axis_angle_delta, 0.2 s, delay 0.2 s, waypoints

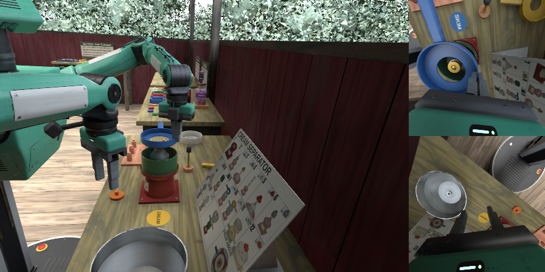R 388 -274 220, 0 -1 -100, -70 71 0, 48. L 559 -18 223, 0 1 -100, 94 -33 0, 4. Base. Camera 532 -791 537, 15 92 -37, 99 -13 6

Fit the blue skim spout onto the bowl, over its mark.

right position: 0.0 0.0 0.0; rotation: -1.00 -0.02 -0.02 0.1
left position: -0.1 0.1 -2.9; rotation: 0.54 -0.57 -0.62 0.1; gripper: 0.5
base: 0.0 0.0 0.0
